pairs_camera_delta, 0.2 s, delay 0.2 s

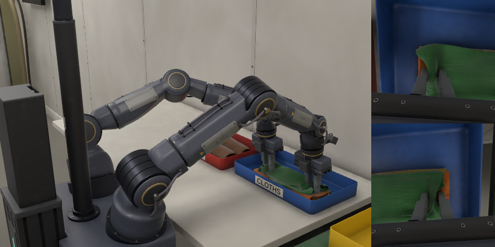R 411 207 1416, 14 91 39, 56 26 -79, 20. L 298 153 1577, 13 91 40, 55 27 -79, 20. Base. Camera 1504, -2 -94 -33

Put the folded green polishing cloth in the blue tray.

R: position x=+14 y=+7 z=-19 | L: position x=-15 y=-6 z=+22 rotation rx=+0.0 ry=+0.0 rz=+0.0
